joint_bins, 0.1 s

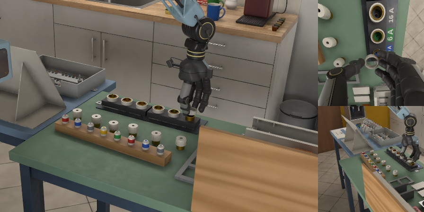R joints 5 73 -16 67 23 44 -27, 858 -199 92, -1 0 -100, 100 -1 -1, 39, tips 0 -30 176, 30 25 177, 0 32 179, -30 24 177. Torso joints 784. Camera -410 -792 742, 79 45 -43, 51 -86 5

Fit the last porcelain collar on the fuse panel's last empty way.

127 131 127 123 129 130 136 40 128 128 128 128 128 128 128 128 128 128 128 128 128
